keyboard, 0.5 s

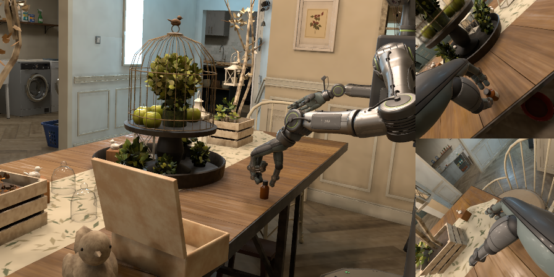R 509 304 2617, -83 43 -35, -26 26 93, 114, tips 18 -13 147, 25 124 148, 5 125 149, -15 125 145, -33 123 122. L 222 435 1542, 0 100 0, 80 0 -60, 31, tips 18 -31 148, 28 -81 149, 8 -80 149, -12 -48 79, -25 -47 71. Camera 499, 1 19 98, 100 -6 0

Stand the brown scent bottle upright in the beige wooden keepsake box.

L> r1 w4 x13 thumb 0 -8 0 index 0 7 0 middle 0 7 1
